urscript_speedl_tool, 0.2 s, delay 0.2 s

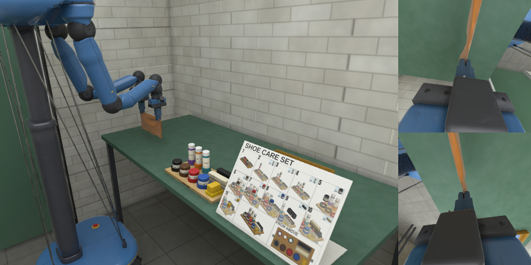R -257 493 1659, -1 100 0, 79 1 62, 2. L -381 492 1820, 0 100 0, -79 0 -61, 2. Base. Camera 680, -1 33 94, 100 3 0

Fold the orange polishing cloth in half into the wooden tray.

speedl(in_tool([0.000, 0.000, 0.000, 0.00, 0.00, 0.00]), a=5) # right
rq_move(255) # right
speedl(in_tool([0.000, 0.000, 0.000, 0.00, 0.00, 0.00]), a=5) # left
rq_move(255) # left
set_base([0.023, -0.061, -0.01])
